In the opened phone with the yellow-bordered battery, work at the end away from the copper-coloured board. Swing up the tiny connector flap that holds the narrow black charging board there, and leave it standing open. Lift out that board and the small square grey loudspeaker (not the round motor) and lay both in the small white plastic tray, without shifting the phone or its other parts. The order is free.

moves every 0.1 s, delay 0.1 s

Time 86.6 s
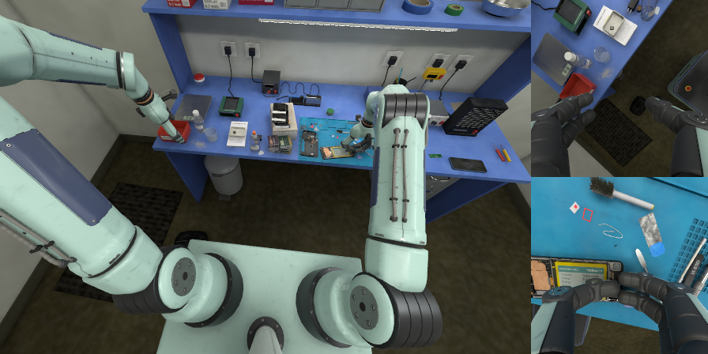C559 R607701413500600500599500510000t500489658i515508660m485508660e577584344 L414642390505597525557518420085t500555677i515447678m485447678e412527298

R500495500
R500493500
R500491500
R500489500
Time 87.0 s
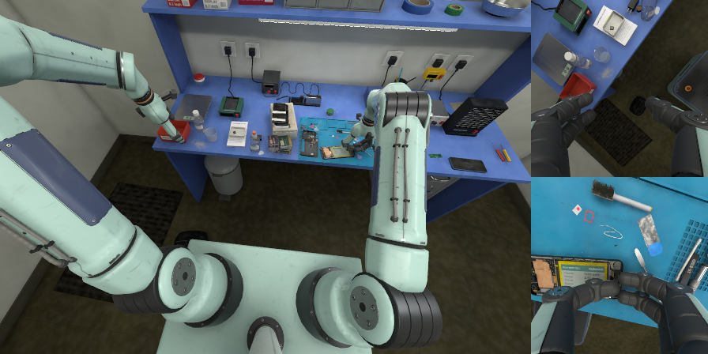C559 R607698413500600500599500510000t500489658i515508660m485508660e577582344 L414642390505597525557518420085t500555677i515447678m485447678e412527298

R500487500
R500486500
R500487500
R500492500
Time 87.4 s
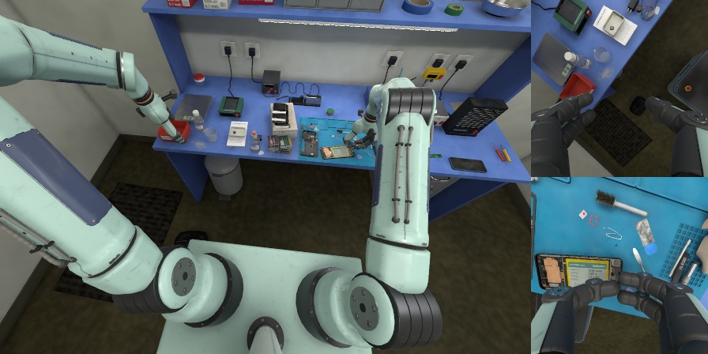C559 R607693414500600500599500510000t500489658i515507660m485508660e577579343 L414642390505597525557518420085t500555677i515447678m485447678e412527298

hold
hold
R495486501501495500500
R489471502502490500500e492477492
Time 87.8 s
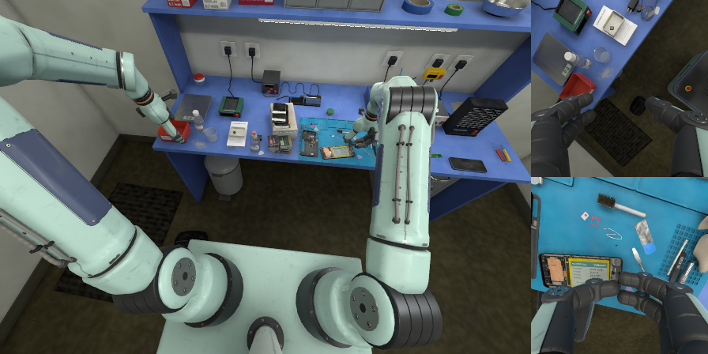C559 R607692413500600500599500511000t500489658i515508660m485508660e577579342 L414642390505597525557518420085t500555677i515447678m485447678e412527298

R481461504504485501500e490469488
R476462505504483501500e492470487
R473469506503481500500
R471478505503481499500
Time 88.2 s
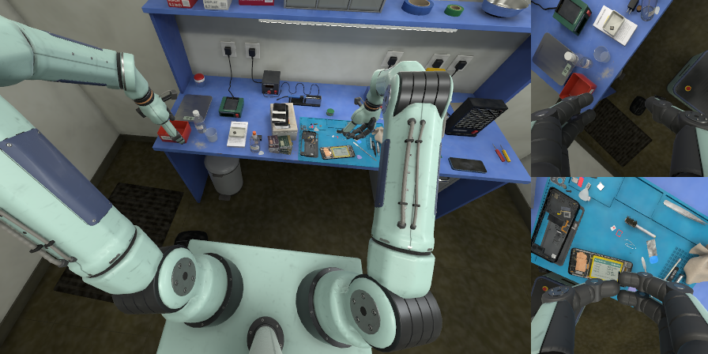C559 R599677416499600505595499532000t500489658i515507660m485508660e574568338 L414643390505597525557518420085t500555677i515447678m485447678e412527298

R468484505502481499500
R466485506502481499500
R466486506502481498500
R464487506503481498500
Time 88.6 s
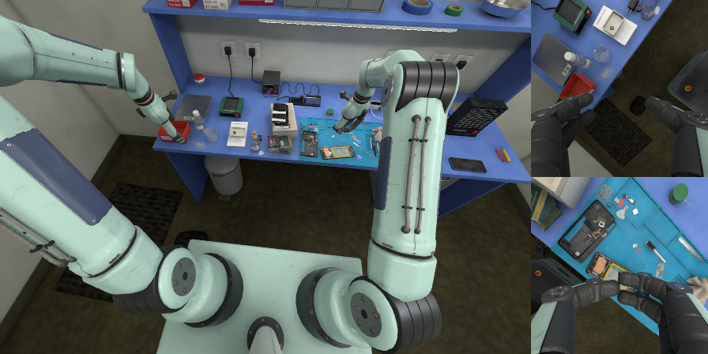C559 R583669418499600509580495560000t500489658i515507660m485508660e568560334 L414643390505597525557518420085t500555677i515447678m485447678e412527298

R463488506503481499500
R463489506503481499500
R463490506502481499500
R462492506502481499500
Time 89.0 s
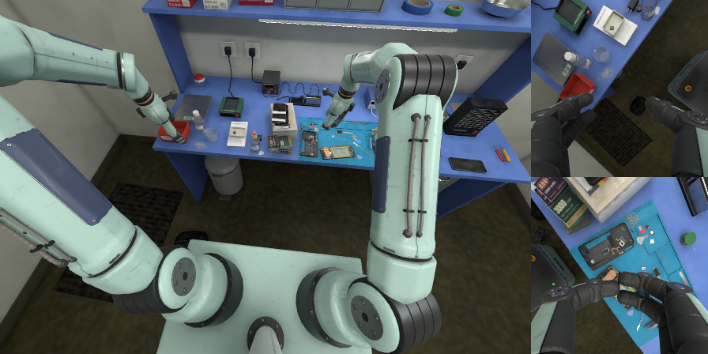C559 R569665420498599513563491577000t500489658i515507660m485508660e564557332 L414643390505597525557518420085t500555677i515447678m485447678e412527298

R462493506503481499500
R462494505503481499500
R464495506503481498500
R464496506503481498500
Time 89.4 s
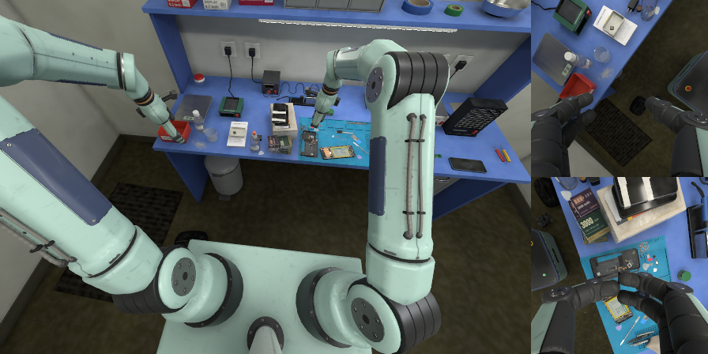C559 R551662423496599516535486593000t500489658i515507660m485508660e558555332 L414643390505597525557518420085t500555677i515447678m485447678e412527298

R465497506503481499500
R466498505503481499500
R467499506503481498500
R468500506503481496500
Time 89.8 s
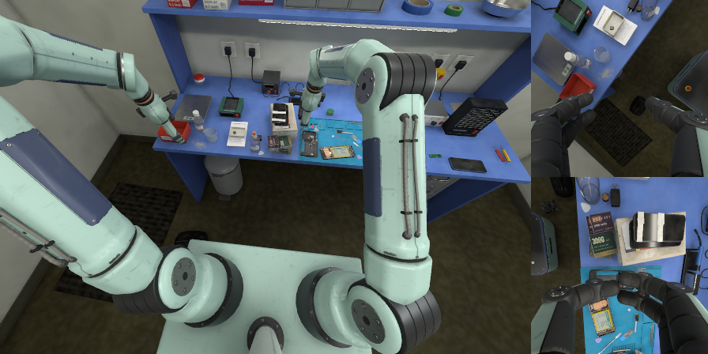C559 R537661426494598519508482598000t500489658i515507660m485508660e553557332 L414643390505597525557518420085t500555677i515447678m485447678e412527298

R469501506503481496500
R470501505504482496500
R470501505504482495500
R470501506504481495500
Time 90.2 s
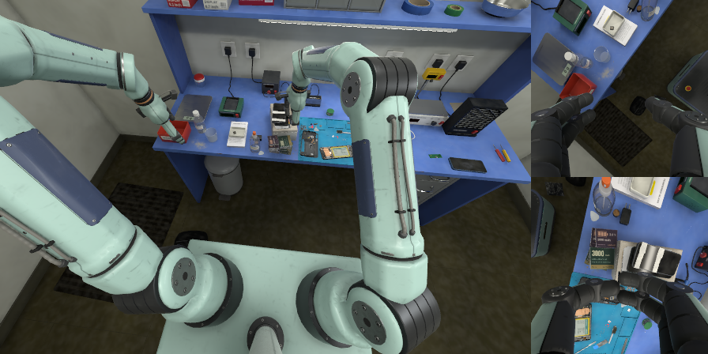C559 R524661428495597522480477595000t500489658i515507660m485508660e547559333 L414643390505597525557518420085t500555677i515447678m485447678e412527298

R470502506504481496500
R471503506504482496500
R472503505504482495500
R471503505504482495500
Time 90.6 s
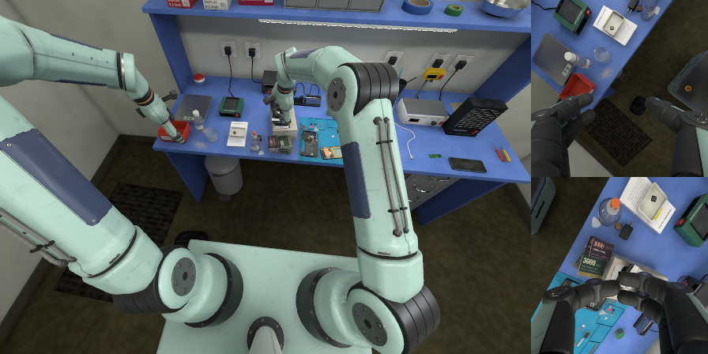C559 R513662430495597525457475587000t500489658i515507660m485508660e543561334 L414643390505597525557518420085t500555677i515447678m485447678e412527298

R472503506504482495500
R472504506504481496500
R472505506504481496500
R473505506503482495500
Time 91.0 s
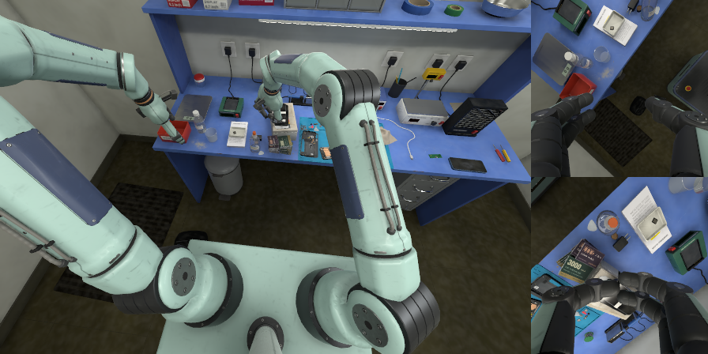C559 R500664433494595530431475568000t500489658i515507660m485508660e537567336 L414643390505597525557518420085t500555677i515447678m485447678e412527298

R473505505503482495500
R473505506504482496500
R473505506504481496500
R473507506504481495500
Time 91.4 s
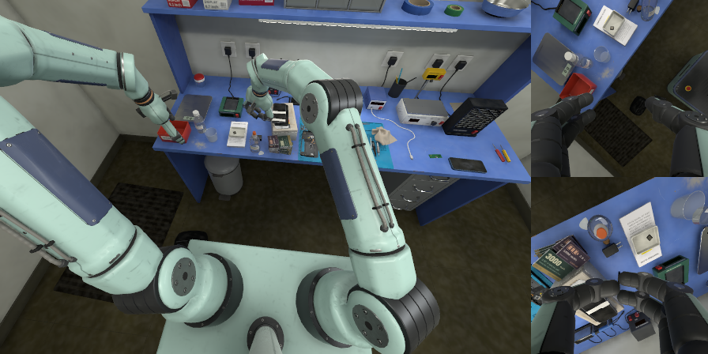C559 R490666435493595532416477549000t500489658i515507660m485508660e533571337 L414643390505597525557518420085t500555677i515447678m485447678e412527298

R473510506504482494500
R473514505504483494500
R474520505504483493500
R474526506505482493500
